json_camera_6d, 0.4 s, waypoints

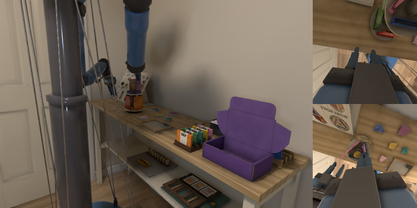R -127 -182 1455, 7 90 42, 91 11 -39, 3. L -310 -75 1486, 22 89 40, 59 21 -78, 36. Base. Camera 1253, 2 -97 -23
{"right": {"position": [-0.127, -0.182, 1.455], "rotation": [0.403, -0.413, 0.817, 0.913, 0.112, -0.393], "gripper": 0.003}, "left": {"position": [-0.310, -0.075, 1.486], "rotation": [0.778, -0.406, 0.480, 0.589, 0.206, -0.781], "gripper": 0.036}, "base": [0.000, 0.000, 0.000]}

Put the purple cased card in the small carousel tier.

{"right": {"position": [-0.127, -0.166, 1.459], "rotation": [0.398, -0.409, 0.821, 0.915, 0.106, -0.390], "gripper": 0.000}, "left": {"position": [-0.309, -0.075, 1.486], "rotation": [0.778, -0.406, 0.479, 0.589, 0.206, -0.781], "gripper": 0.036}, "base": [0.000, 0.000, 0.000]}
